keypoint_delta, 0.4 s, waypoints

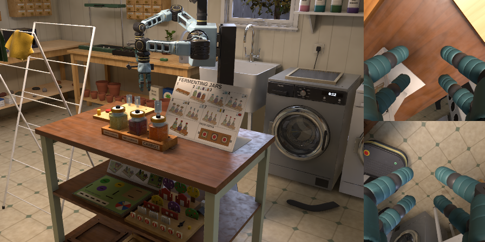R -285 448 2494, 0 100 0, -33 0 95, 22, tips 19 -19 131, 19 19 131, -19 19 131, -19 -19 131. L -190 472 1826, 1 100 -2, -20 2 98, 33, tips 19 25 131, 19 -24 131, -19 -25 131, -19 25 131. Base. Camera 678, 0 34 94, 100 -1 0

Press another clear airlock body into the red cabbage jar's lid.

R500500500501500496498500505t500499500i500500500m500500500r500500500 L456541645516500500479502508t500500500i500500500m500499500r500501500
